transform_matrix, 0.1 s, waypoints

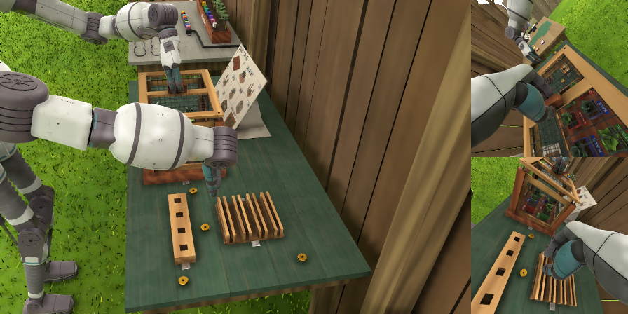R 719 -464 176, 1 1 -100, 19 98 1, 18, tips 21 39 153, 34 77 155, 9 77 155. L 657 -7 286, 21 -1 -98, -2 100 -1, 14, tips 22 -40 153, 34 -75 155, 9 -76 154. Base. Camera 569 -1377 939, 18 79 -58, 98 -20 3
right matrix: -0.982 0.188 0.006 0.719 0.188 0.982 0.014 -0.464 -0.003 0.014 -1.000 0.176; gripper: 0.018; thumb: 0.021 0.039 0.153; index: 0.034 0.077 0.155; middle: 0.009 0.077 0.155
left matrix: -0.977 -0.017 0.210 0.657 -0.019 1.000 -0.006 -0.007 -0.210 -0.010 -0.978 0.286; gripper: 0.014; thumb: 0.022 -0.040 0.153; index: 0.034 -0.075 0.155; middle: 0.009 -0.076 0.154
base: 0.000 0.000 0.000

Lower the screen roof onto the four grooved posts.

right matrix: -0.981 0.193 0.005 0.718 0.193 0.981 0.010 -0.464 -0.003 0.010 -1.000 0.176; thumb: 0.022 0.039 0.153; middle: 0.009 0.078 0.155
left matrix: -0.978 -0.007 0.207 0.656 -0.007 1.000 -0.003 -0.008 -0.207 -0.005 -0.978 0.281; gripper: 0.000; thumb: 0.025 -0.062 0.146; index: 0.032 -0.062 0.151; middle: 0.008 -0.068 0.151
